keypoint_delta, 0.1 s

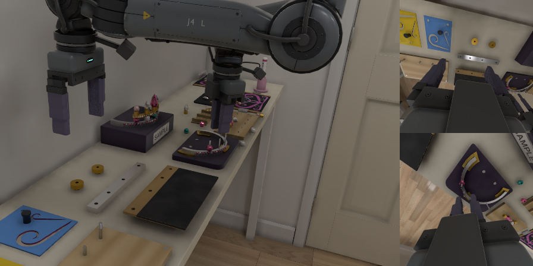R 76 341 873, -2 100 -2, -54 0 84, 21. L -197 256 648, 0 100 0, 33 0 94, 94. Base. Camera 1247, 3 38 92, 100 -8 0

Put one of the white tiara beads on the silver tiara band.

R535501534487499493515499513 L501500500
